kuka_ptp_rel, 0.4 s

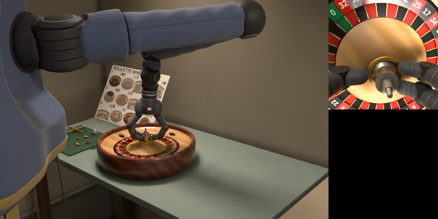R joints 97 57 -115 122 -68 -3 50, 593 -306 85, -4 9 -100, -22 97 9, 39, tips 0 -32 159, 15 30 160, -15 29 160. Torso joints 758. Base. Camera -903 -731 716, 93 22 -31, 22 -98 -3

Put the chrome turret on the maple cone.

PTP_REL {A1 2.82, A2 0.45, A3 1.60, A4 3.27, A5 -1.68, A6 -0.93, A7 2.93}
GRIP(43.4)
SET_thumb({thumb_x 0.0, thumb_y -2.0, thumb_z -0.6})
SET_index({index_x 0.0, index_y 2.4, index_z 0.1})
SET_middle({middle_x 0.0, middle_y 2.8, middle_z 0.0})
